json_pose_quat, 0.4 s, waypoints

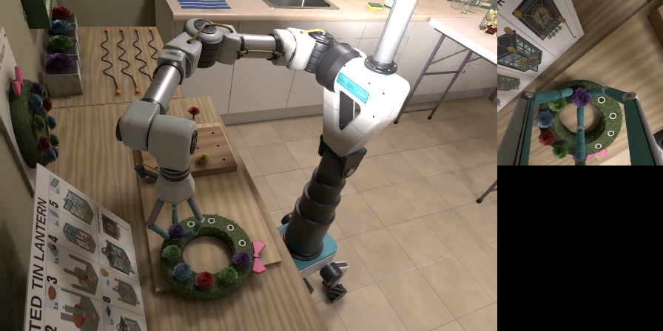R 615 66 74, 0 0 -100, -98 -19 0, 37, tips 0 -24 199, 22 13 199, -22 14 199. Camera 790 522 772, -45 -57 -68, -85 50 14
{"arm": {"position": [0.615, 0.066, 0.074], "rotation": [0.001, -0.773, 0.635, -0.001], "gripper": 0.037, "thumb": [0.000, -0.024, 0.199], "index": [0.022, 0.013, 0.199], "middle": [-0.022, 0.014, 0.199]}}

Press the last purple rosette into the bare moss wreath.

{"arm": {"position": [0.615, 0.066, 0.056], "gripper": 0.021, "thumb": [0.000, -0.012, 0.196], "index": [0.005, 0.004, 0.194], "middle": [-0.004, 0.004, 0.193]}}
